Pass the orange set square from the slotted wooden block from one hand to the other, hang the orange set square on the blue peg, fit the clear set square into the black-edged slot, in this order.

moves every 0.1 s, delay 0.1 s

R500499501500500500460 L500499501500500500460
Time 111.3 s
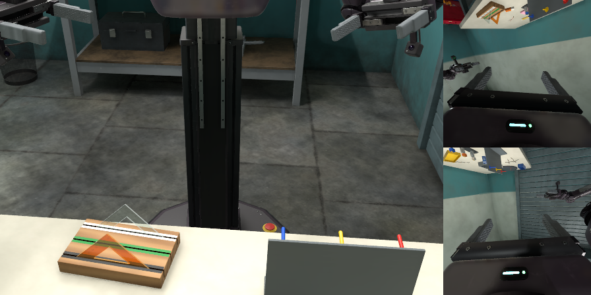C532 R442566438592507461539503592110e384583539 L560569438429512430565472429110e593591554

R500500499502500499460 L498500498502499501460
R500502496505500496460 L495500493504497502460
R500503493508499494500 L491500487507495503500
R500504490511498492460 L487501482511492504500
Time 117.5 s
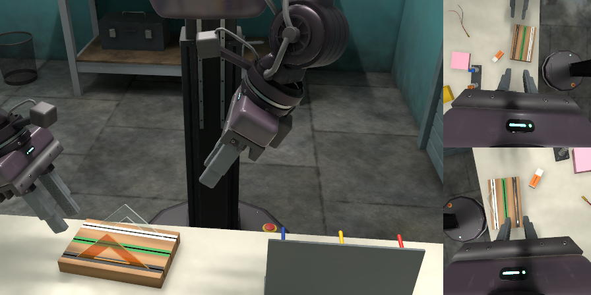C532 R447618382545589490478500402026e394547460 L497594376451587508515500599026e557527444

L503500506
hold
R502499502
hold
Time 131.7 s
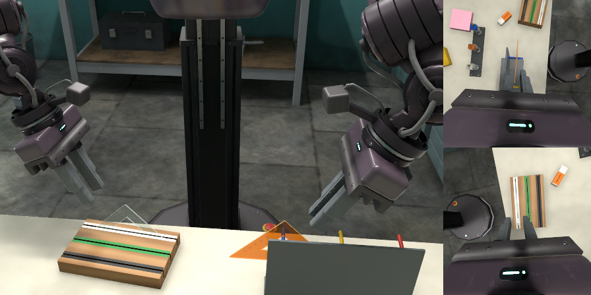C532 R452619398543590490478500402026e384545469 L533603368451587505510500599013e563530444

L514478514
L510485511
L505492507
hold
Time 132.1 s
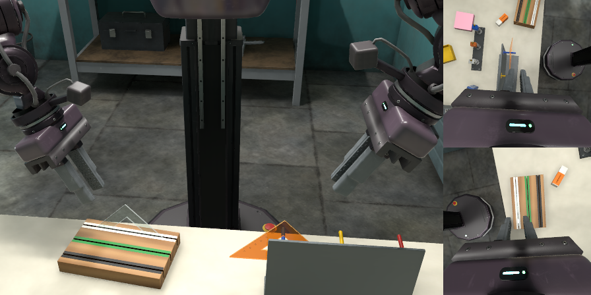C532 R453619399543590490478500402026e384545469 L539595372451587505510500599013e571525446

hold
hold
hold
hold
hold
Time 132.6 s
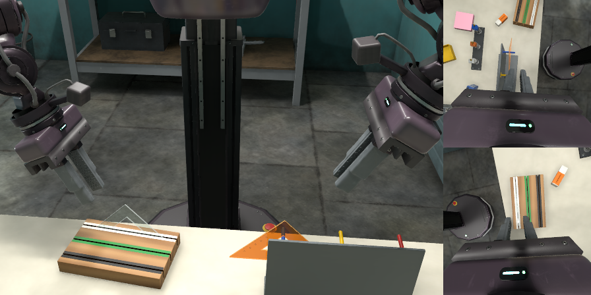C532 R453619398543590490478500402026e384545469 L539594372451587506510499599013e572524447

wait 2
R503504500 L500500503
R506510500
R509516499500501500500
R510519498
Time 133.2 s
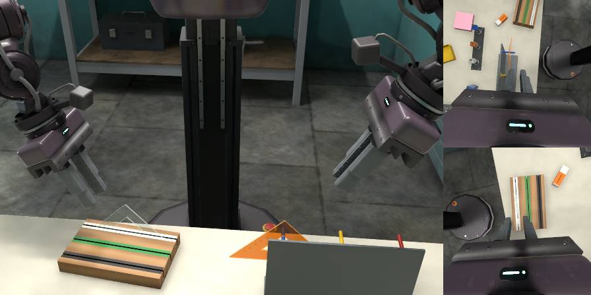C532 R454621398543590490478500402026e385546468 L539594372451587506510499599013e571524447

R509518499
R508516500
R507513500
R506510500
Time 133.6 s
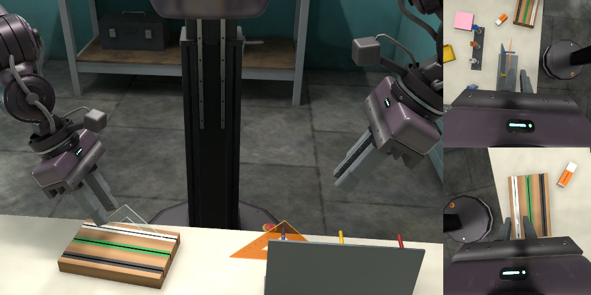C532 R458630397543590490477500403026e389550465 L539594372451587506510499599013e572524447

R503505500
hold
hold
R500499502500500500474
hold
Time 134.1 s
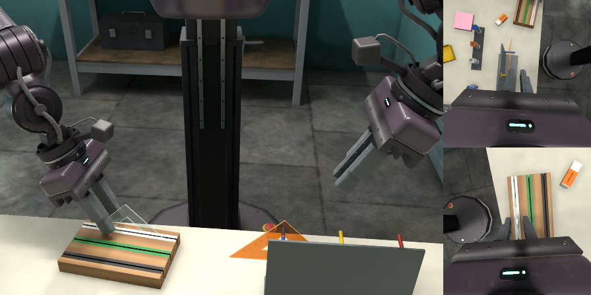C532 R459633397543590490477500403026e389551465 L539594372451587506510499599013e572524447

hold
hold
hold
hold
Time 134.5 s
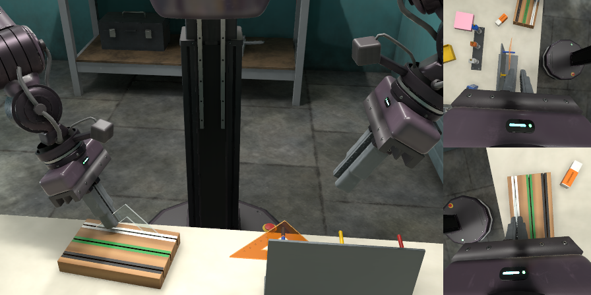C532 R459633397543590490477500403001e389551465 L539594372451587506510499599013e572524447

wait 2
R500495501
R500491501
R500486501
R500484500499500500500
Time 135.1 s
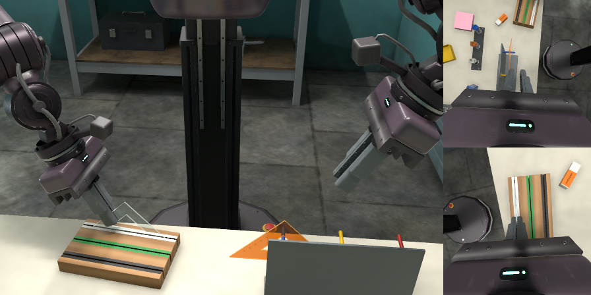C532 R459631397543590490477500403001e389550465 L539594372451587506510499599013e571524447

R499484494497500500500
R497486486494500499500
R494491478490500499500
R492496473488500498500
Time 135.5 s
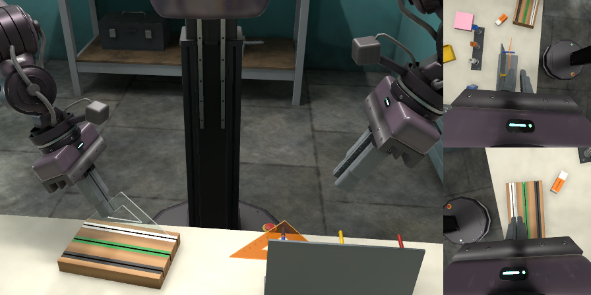C532 R458624392544588484477494403001e388548466 L539594372451587506510499599013e571524447

R492500475489500498500
R494503481491500499500
R497505490494500499500
R499505496
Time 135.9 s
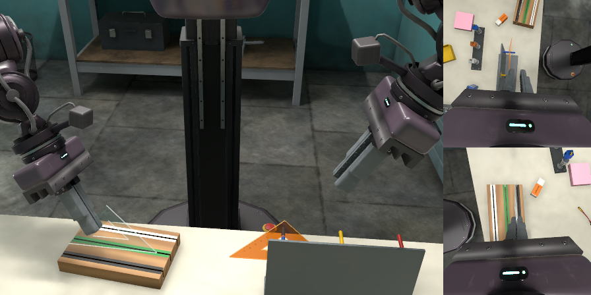C532 R455625383546585472477481404001e387550466 L539594372451587506510499599013e571524447

R500503500
hold
hold
hold
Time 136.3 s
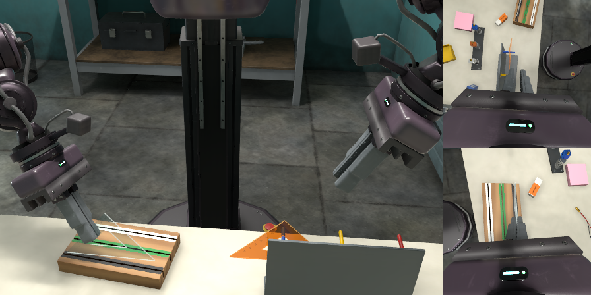C532 R455626381546584470477479405001e387551467 L539594372451587506510499599013e572524447

R501501502
R501503502
R501504502
R500503502
R501502503
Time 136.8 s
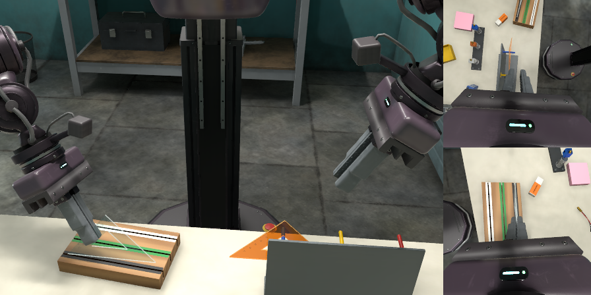C532 R455628382546584471477479405001e387551467 L539594372451587506510499599013e572524447

R501501503
hold
hold
hold
R500500501503500500500
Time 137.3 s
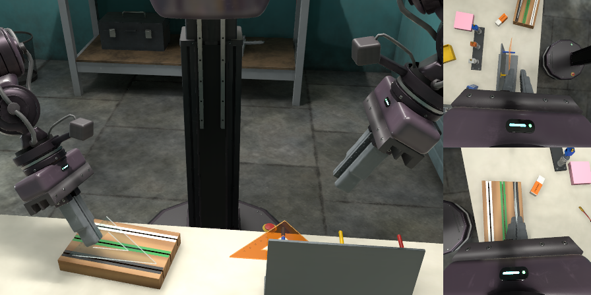C532 R455629382546584470477479405001e387552467 L539594372451587506510499599013e572524447

R500500500507500499500
R500500498511501498500
R500501497513501498500
R501502498511501501500
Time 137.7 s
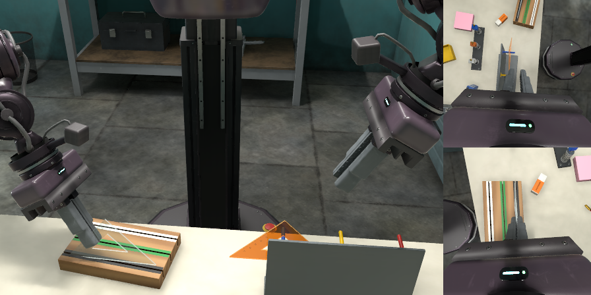C532 R455629382547585479476489403001e391551463 L539594372451587506510499599013e571524447

R502503499507501504500
R502504500504500505500
R501504501501500504500
R500504501
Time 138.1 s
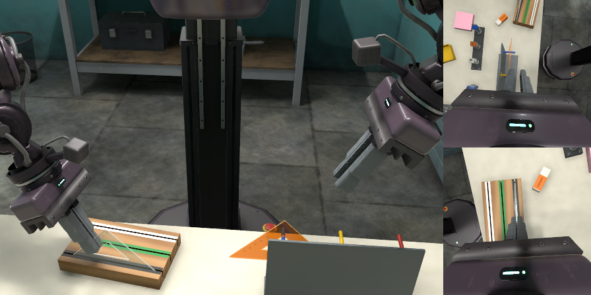C532 R455631381544589489476500403001e399550457 L539594372451587506510499599013e572524447

R499504502
R500502502
hold
hold
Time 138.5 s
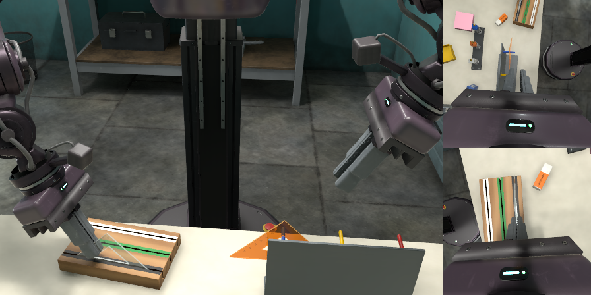C532 R455633381543590489476499403001e399550457 L539594372451587506510499599013e572524447

R501499501500500500525
hold
hold
hold
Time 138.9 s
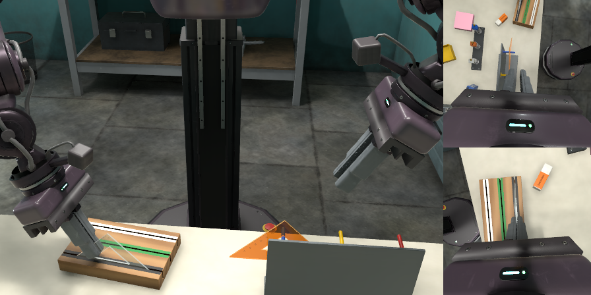C532 R455633381543590489476500403001e399551456 L539594372451587506510499599013e572524447

hold
hold
hold
hold
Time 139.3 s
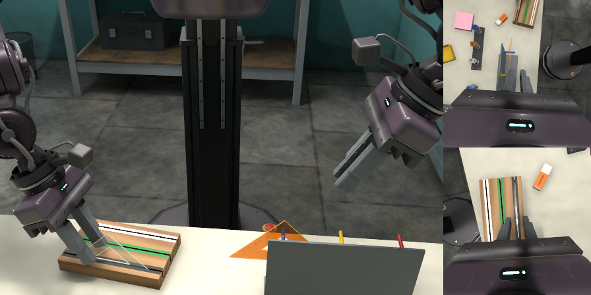C532 R455633381543590489476499403026e399550456 L539594372451587506510499599013e572524447

R499497502
R497492502
R493485503
R490478504
R486471506
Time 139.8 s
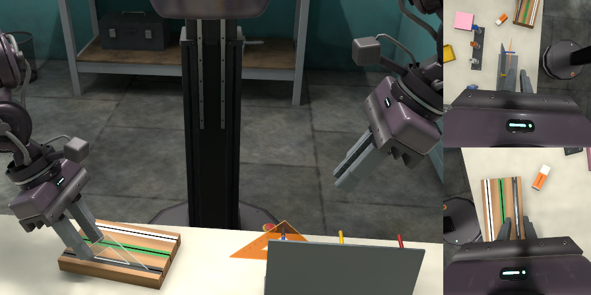C532 R453628381543590489476499403026e396548458 L539594372451587506510499599013e572524447

R484465506e491482504
R483463506
R484464506
R487470505
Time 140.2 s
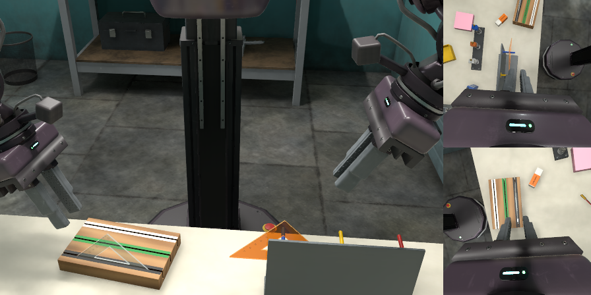C532 R447615383543590488475499403026e392542461 L539594372451587506510499599013e572524447

R492480504
R496489503
hold
hold
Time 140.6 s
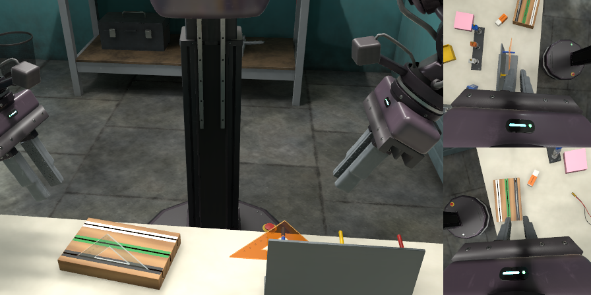C532 R442606384543590489476499403026e389538463 L539594372451587506510499599013e572524447

hold
hold
hold
R500499501
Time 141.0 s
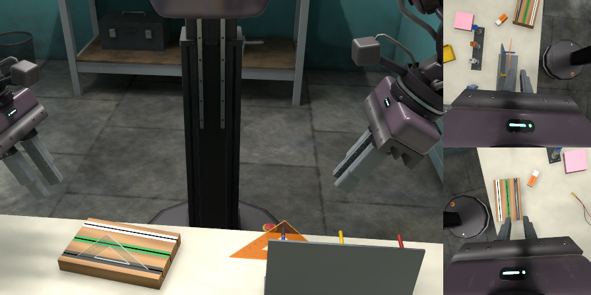C532 R442606384543590489476499403026e389538463 L539594372451587506510499599013e572524447

hold
hold
hold
hold
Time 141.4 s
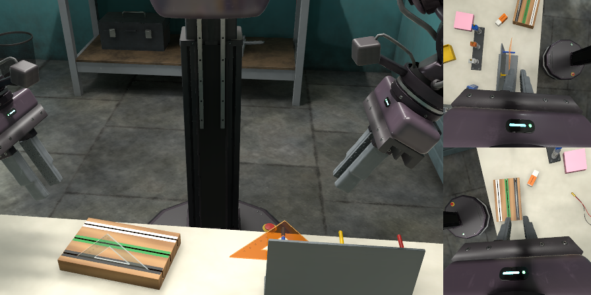C532 R442606384543590489476499403026e389538463 L539594372451587506510499599013e572524447

done
